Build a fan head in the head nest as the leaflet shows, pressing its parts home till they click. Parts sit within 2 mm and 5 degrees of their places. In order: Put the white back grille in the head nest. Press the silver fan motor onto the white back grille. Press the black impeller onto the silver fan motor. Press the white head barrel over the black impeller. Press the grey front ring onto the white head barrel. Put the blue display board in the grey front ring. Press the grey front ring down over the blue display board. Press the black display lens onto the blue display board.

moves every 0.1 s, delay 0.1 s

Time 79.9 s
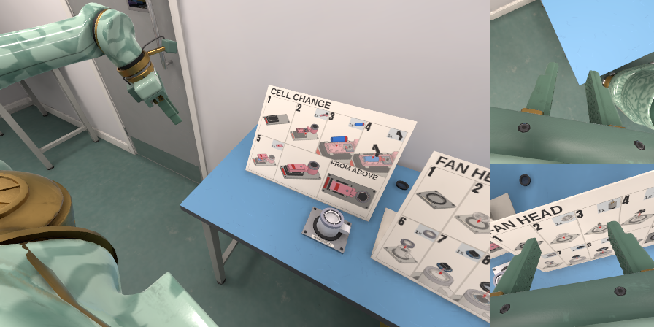C544 R631565308530588536577500437074e618519217 L450579376532593516546500411032e388535309 E540544

L450481517500488501500
L450481517500488501500
L452481517500487501500
L455482515500488501500
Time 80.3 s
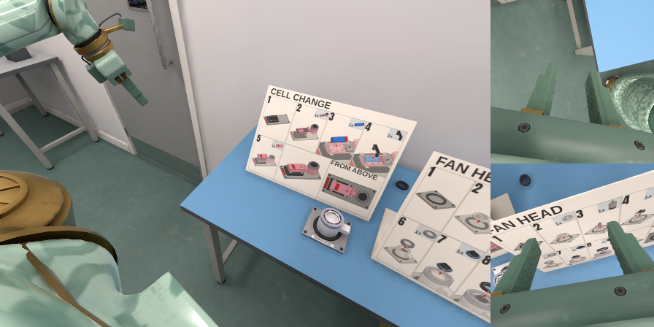C544 R631565308530588536577500437074e618519217 L431572382529594521560500420032e386533305 E540544

L463485512500491501500
L473489509500493501500
L486494505
L496498502
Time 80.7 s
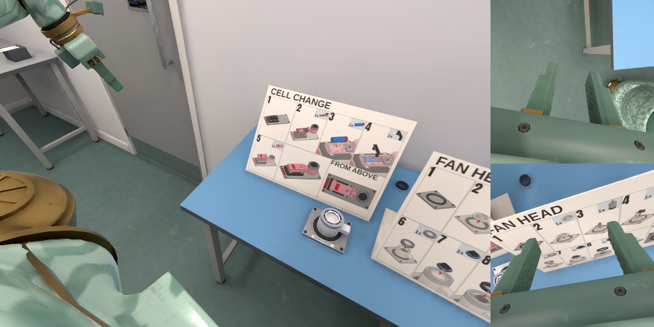C544 R631565308530588536577500437074e618519217 L416566386525594524569500428032e386530304 E540544

hold
hold
hold
B499501498
B498503496
